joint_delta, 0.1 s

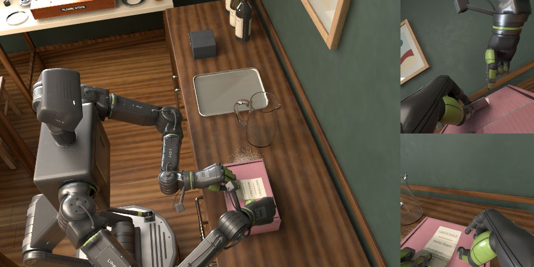R joints 67 55 -53 94 82 -55 44, 583 -206 127, 4 61 -79, 100 0 4, 17, tips 15 24 124, 15 69 125, 7 44 74, -10 41 66, -21 39 59. L joints 65 -2 -85 98 -24 -94 87, 524 -139 116, 78 -12 -61, -62 -4 -78, 0, tips 15 -40 124, 17 -51 125, 6 -44 66, -10 -41 59, -22 -40 54. Torso joints 374. Base. Camera 384 -753 1243, 4 60 -80, 99 -14 -6

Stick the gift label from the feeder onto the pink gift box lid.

R499494498503491504509501t500500500i501501500m500500499r500500500l499499500 L509500497501533493510500t500495499i501505498m500500500r500500500l501501501 B500500500
